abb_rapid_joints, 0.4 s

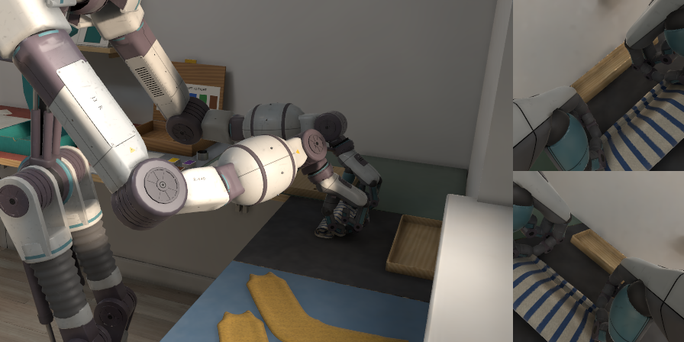R joints 43 11 -60 84 5 -75 61, 682 102 14, 0 1 -100, 100 -3 0, 0, tips 22 48 133, 28 64 135, 9 55 79. L joints 26 25 -15 85 35 -62 -12, 718 271 12, 0 1 -100, -93 38 0, 0, tips 24 -48 133, 28 -64 135, 9 -56 78. Torso joints 568. Base. Camera 648 -1210 622, -14 93 -33, 99 16 3
T_ROB_R: MoveAbsJ [43.3,11.2,-60.2,84.3,5.0,-74.7,60.8], vmax, fine, tool0;
T_ROB_R: g_MoveTo 0.0;
T_ROB_R: Set_thumb [22.5,47.7,132.5];
T_ROB_R: Set_index [27.9,64.2,135.3];
T_ROB_R: Set_middle [8.9,55.5,78.6];
T_ROB_L: MoveAbsJ [26.5,25.2,-15.3,85.3,35.4,-62.4,-11.6], vmax, fine, tool0;
T_ROB_L: g_MoveTo 0.0;
T_ROB_L: Set_thumb [23.8,-47.8,132.9];
T_ROB_L: Set_index [27.9,-64.3,134.9];
T_ROB_L: Set_middle [8.7,-56.0,78.3];
Set_torso [568.5];
Set_base [0.0,0.0,0.0];

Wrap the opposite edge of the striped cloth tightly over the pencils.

T_ROB_R: MoveAbsJ [43.0,11.2,-60.3,84.1,4.6,-74.5,61.2], vmax, fine, tool0;
T_ROB_R: g_MoveTo 0.3;
T_ROB_R: Set_thumb [26.7,62.6,124.7];
T_ROB_R: Set_index [30.9,50.2,126.7];
T_ROB_R: Set_middle [8.9,55.2,78.9];
T_ROB_L: MoveAbsJ [26.2,25.2,-15.3,85.1,35.4,-61.8,-11.8], vmax, fine, tool0;
T_ROB_L: Set_thumb [26.9,-62.7,124.8];
T_ROB_L: Set_index [31.0,-50.9,126.7];
T_ROB_L: Set_middle [8.7,-56.0,78.2];
Set_base [0.0,-0.1,0.0];
